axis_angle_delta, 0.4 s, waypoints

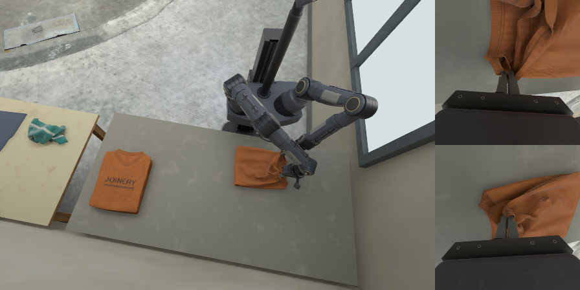R 485 96 890, -4 -24 -97, -12 -96 24, 3. L 336 126 850, -4 -25 -97, -12 -96 25, 3. Base. Camera 788 -330 2069, -38 3 -92, -1 100 4

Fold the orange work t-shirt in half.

right position: 3.7 0.9 -2.4; rotation: -0.86 0.51 -0.06 0.3; gripper: 0.0
left position: -0.1 0.5 -0.1; rotation: -0.64 0.52 -0.56 0.1; gripper: 0.0
base: 0.0 0.0 0.0
